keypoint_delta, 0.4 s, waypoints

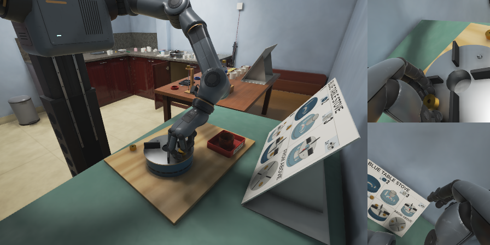R 70 -133 503, 0 100 0, 83 0 -56, 96, tips 17 -13 122, 29 106 124, 6 107 125, -18 107 121. L -6 341 453, 1 100 0, 80 -1 59, 27, tips 18 -25 124, 25 -68 125, 6 -68 124, -13 -42 57. Camera 424, 0 47 88, 100 1 0

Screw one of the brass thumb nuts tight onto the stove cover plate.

R500500500 L499486499482501520518501481t499500500i500499500m500499500r500502509
